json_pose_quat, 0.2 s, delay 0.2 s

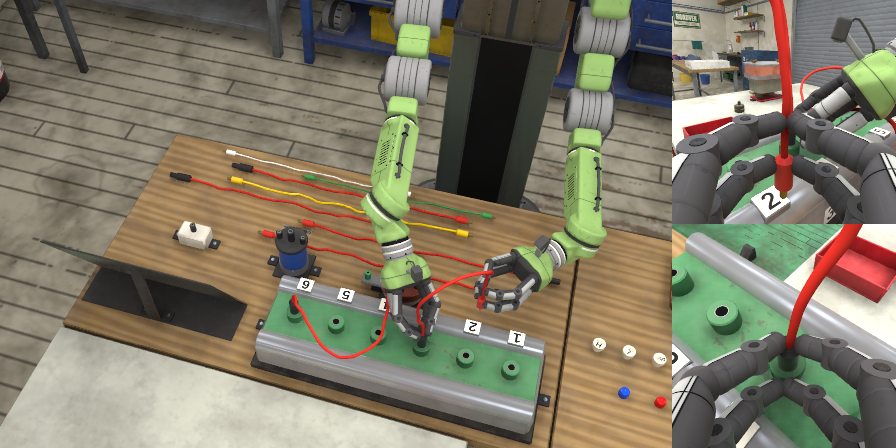R 781 -22 947, 59 46 -67, 63 -77 2, 5, tips 21 -5 146, 18 15 146, -18 5 148, -18 -7 148. L 699 85 996, 76 -65 0, -65 -76 0, 0, tips 19 9 145, 18 -6 144, -18 -12 146, -18 12 146. Base. Camera 1533 68 2252, -58 -20 -79, -29 96 -2
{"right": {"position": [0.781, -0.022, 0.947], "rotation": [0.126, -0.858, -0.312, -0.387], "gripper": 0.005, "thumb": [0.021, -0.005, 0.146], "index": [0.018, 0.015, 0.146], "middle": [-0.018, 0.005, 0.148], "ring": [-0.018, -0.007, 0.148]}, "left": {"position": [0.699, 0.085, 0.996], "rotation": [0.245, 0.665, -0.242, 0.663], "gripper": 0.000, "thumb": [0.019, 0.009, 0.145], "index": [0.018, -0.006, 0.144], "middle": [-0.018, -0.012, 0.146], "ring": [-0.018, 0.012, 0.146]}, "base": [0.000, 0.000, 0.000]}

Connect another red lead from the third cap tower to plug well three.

{"right": {"position": [0.783, -0.023, 0.949], "rotation": [0.129, -0.868, -0.312, -0.365], "gripper": 0.000, "thumb": [0.019, 0.001, 0.144], "index": [0.018, 0.004, 0.144], "middle": [-0.018, -0.006, 0.142], "ring": [-0.018, 0.004, 0.143]}, "left": {"position": [0.702, 0.084, 0.995], "rotation": [0.245, 0.666, -0.242, 0.662], "thumb": [0.019, -0.017, 0.129], "index": [0.018, 0.029, 0.119], "middle": [-0.018, 0.029, 0.118], "ring": [-0.018, -0.029, 0.118]}}
